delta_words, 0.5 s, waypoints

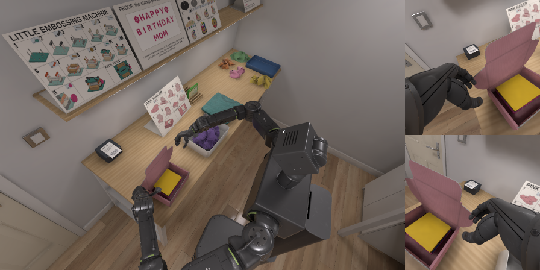R -21 935 670, -12 90 -41, -93 4 36, 30, tips 13 18 104, 18 61 105, 3 61 105, -11 61 102, -23 63 92. L -167 935 371, 26 91 32, 83 -4 -56, 30, tips 12 -18 104, 18 -61 105, 3 -61 105, -11 -61 102, -23 -63 92. Base. Camera 1169, 9 77 63, 99 -12 0

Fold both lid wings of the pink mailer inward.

R left 47 down 14 away 37 tipnear 6 cw 6 tipleft 5 open 1t500499500m500500500l500500500 L left 56 down 14 away 30 tipaway 9 ccw 8 tipright 3 open 1t500500500i500500500m500501501r500500500l500500500 B500500500
